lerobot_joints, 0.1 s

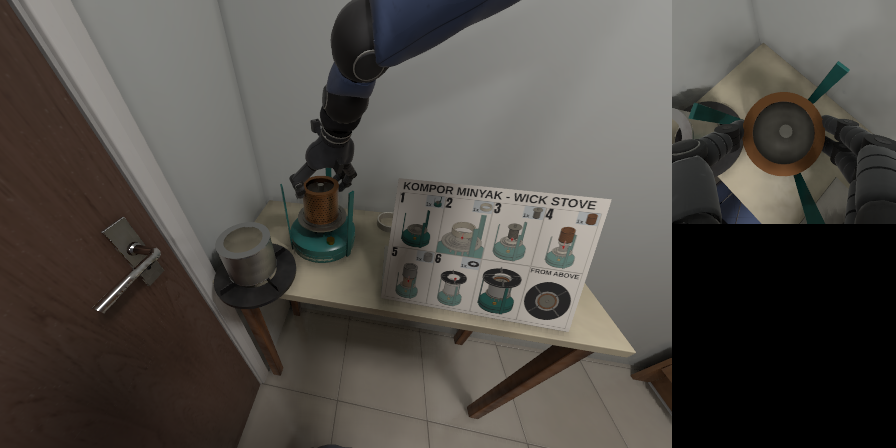R joints 140 14 -121 121 -41 8 -108, 674 123 203, 36 27 -89, 59 -81 0, 92, tips 0 -59 177, 15 55 178, -15 56 178. Torso joints 510. Base. Head 8 40. Camera 140 9 535, 75 10 -65, 13 -99 0
{"j1.pos": 139.8, "j2.pos": 13.8, "j3.pos": -121.3, "j4.pos": 120.8, "j5.pos": -41.0, "j6.pos": 7.7, "j7.pos": -107.6, "grip.pos": 60, "thumb_x.pos": 0.0, "thumb_y.pos": -58.5, "thumb_z.pos": 176.6, "index_x.pos": 15.2, "index_y.pos": 55.0, "index_z.pos": 178.0, "middle_x.pos": -15.2, "middle_y.pos": 55.9, "middle_z.pos": 178.0, "t1.pos": 510.1, "forward.pos": 0.0, "left.pos": 0.0, "turn_left.pos": 0.0, "pan.pos": 7.7, "tilt.pos": 40.1}

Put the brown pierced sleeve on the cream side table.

{"j1.pos": 142.4, "j2.pos": 14.6, "j3.pos": -120.2, "j4.pos": 119.7, "j5.pos": -41.7, "j6.pos": 11.5, "j7.pos": -108.0, "grip.pos": 50, "thumb_x.pos": 0.0, "thumb_y.pos": -25.8, "thumb_z.pos": 171.7, "index_x.pos": 15.2, "index_y.pos": 29.7, "index_z.pos": 174.9, "middle_x.pos": -15.2, "middle_y.pos": 29.5, "middle_z.pos": 174.9, "t1.pos": 510.7, "forward.pos": 0.1, "left.pos": 0.0, "turn_left.pos": 0.0, "pan.pos": 7.7, "tilt.pos": 40.1}
